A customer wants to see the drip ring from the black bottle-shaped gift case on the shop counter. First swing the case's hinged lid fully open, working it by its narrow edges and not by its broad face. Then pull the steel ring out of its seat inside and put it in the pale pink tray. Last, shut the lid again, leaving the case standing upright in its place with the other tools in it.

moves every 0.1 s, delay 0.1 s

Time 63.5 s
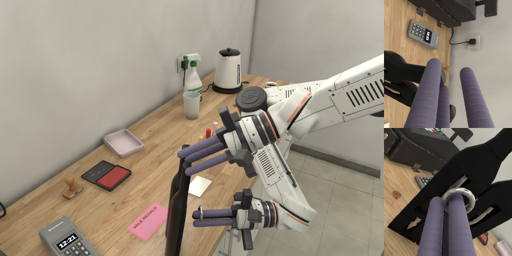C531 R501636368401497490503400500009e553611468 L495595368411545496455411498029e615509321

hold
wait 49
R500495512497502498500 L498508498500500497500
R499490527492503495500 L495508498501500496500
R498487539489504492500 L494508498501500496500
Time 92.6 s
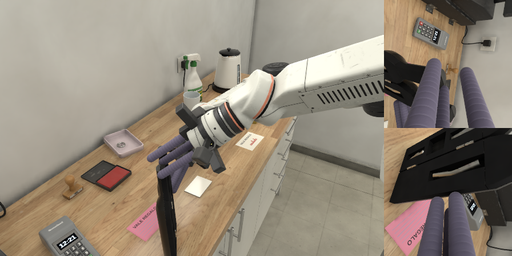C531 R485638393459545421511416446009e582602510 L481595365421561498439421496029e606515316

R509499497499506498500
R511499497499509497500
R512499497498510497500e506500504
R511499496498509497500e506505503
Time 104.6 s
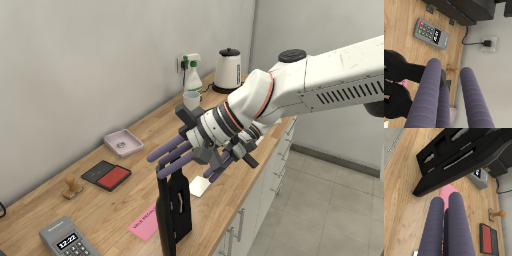C531 R510633399431545443475412460009e599593522 L481595365421561498439421496029e606515316

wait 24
R500500499
R495502495
R490505490
R486509486
R483510485e482523487
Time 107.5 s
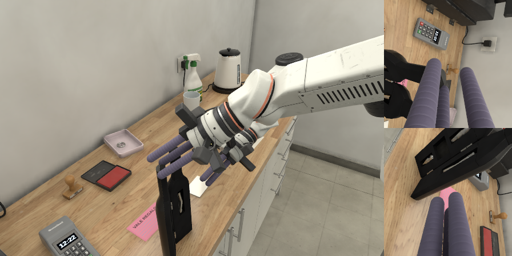C531 R507635396432545443475412460009e596596520 L481595365421561498439421496029e606515316

R483509485
R486507487
R490503489500500501500
R494501492
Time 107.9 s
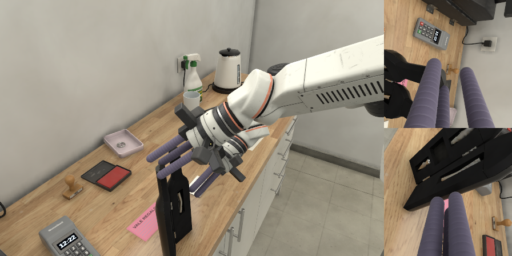C531 R499639390432545443475412460009e588605513 L481595365421561498439421496029e606515316

R496500494
R497499495
hold
L502507501
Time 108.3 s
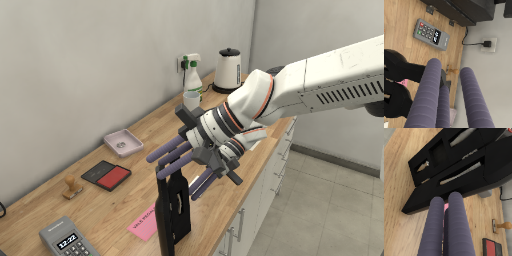C531 R498639388431545443475412460009e586607512 L481595364421561497439421496029e606515316

hold
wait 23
R501498496500501500500
R502498494499503499500
R504498493498506499500
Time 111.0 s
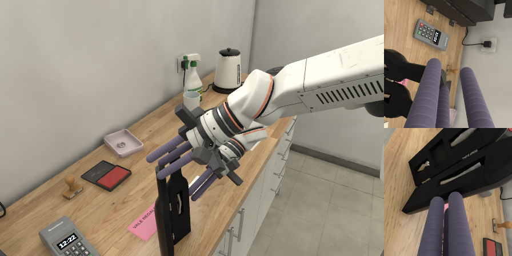C531 R498639388431546444474412460009e586607512 L481595365421561497439421496029e606515316

R506498492497508499500
R507498491497510499500
R507499490497511498500e490519486
R506499490497512498500
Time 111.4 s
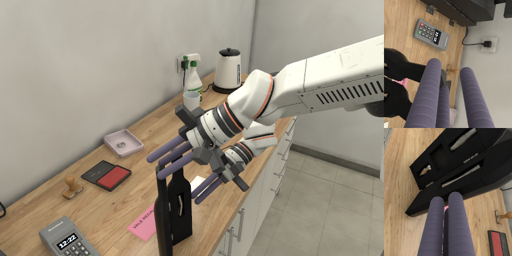C531 R501639385425545451467411468009e583611508 L481595365421561497439421496029e606515316

R506499489496512498500
R506499487496513498500
R505500487496514498500 L501507500501500499500
R504500486495515499500
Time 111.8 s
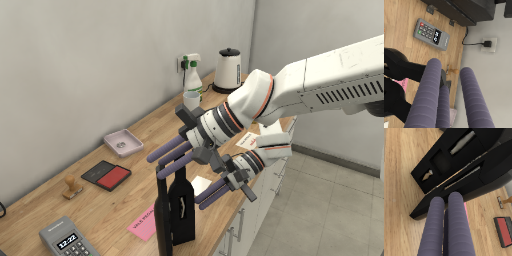C531 R504639380419546463459411480009e577619500 L481595365421561497439421496029e606515316

R503500485495515499500e481520465
R502500485495515498500e481518462
R501499485495515498500e480513462
R499499485495515499500e480509461
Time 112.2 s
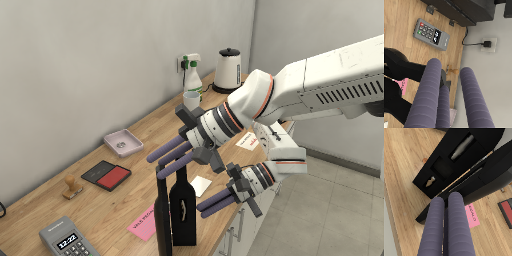C531 R505639374413545478454411498009e570627486 L481595365421561497439421495029e606515316

R498500486495515500500e482506461
R496500486495515500500e483503461
R496500486495515499500e484500461
R495500486495515499500e485498462
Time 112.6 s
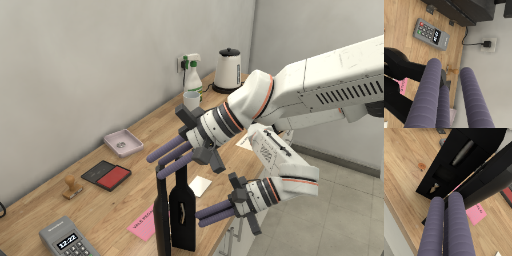C531 R504639368411545495455412515009e562630469 L481595365421561497439421495029e606515317

R494500486495514500500e487496464
R493500487495514501500e488495465
R492499488495514501500e490494466
R491499489495514501500
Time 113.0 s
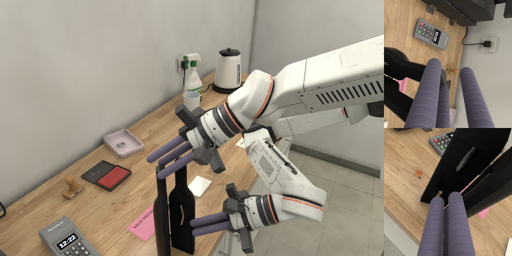C531 R500639362411545512460414532009e556628453 L481595365421561498439421495029e606515317

R490499490495514501500
R490500491495513501500
R490499493496512501500
R492499495497510501500
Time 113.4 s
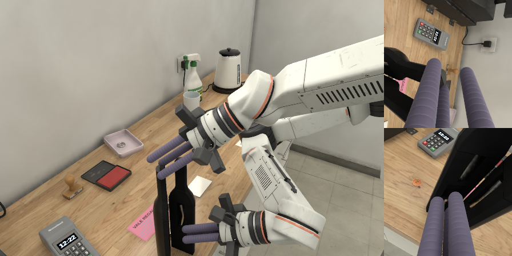C531 R496639358415545527470416546009e552623439 L481595365421561498439421495029e606515317

R494499497497508501500
R495500498497506501500
R496499498498505501500e502504489
R497499499499504500500e501502490
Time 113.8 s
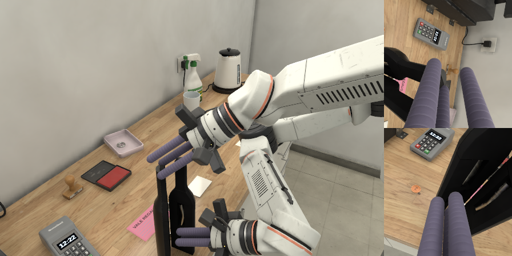C531 R492639356418545535478418553009e551620432 L481595365421561498439421495029e606515317

R497500499499503500500
R497499499499503501500
R498500499499503501500
R498500499499503500500
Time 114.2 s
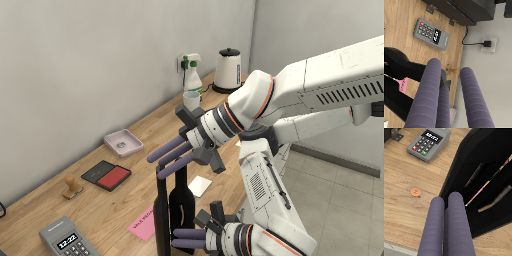C531 R491639356420545539481419555009e551619429 L481595365421561498439421495029e606515316

R498499499
R498499500
R498500499
R499500494
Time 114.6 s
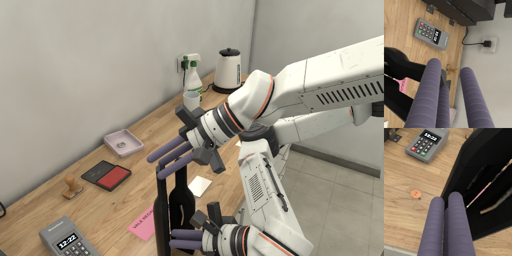C531 R489640356421545540482419556009e551619427 L481595365421561498439421495029e606515316

R501499489
R501499492 L501506499
hold
hold
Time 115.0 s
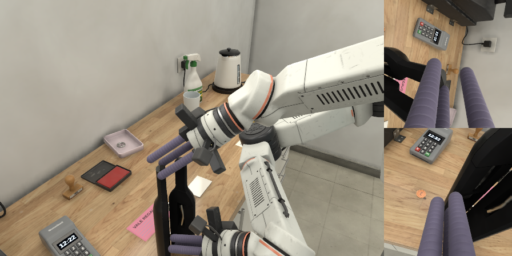C531 R489640352421545540482419556009e551619424 L481595365421561498439421495029e606515316

hold
hold
hold
hold
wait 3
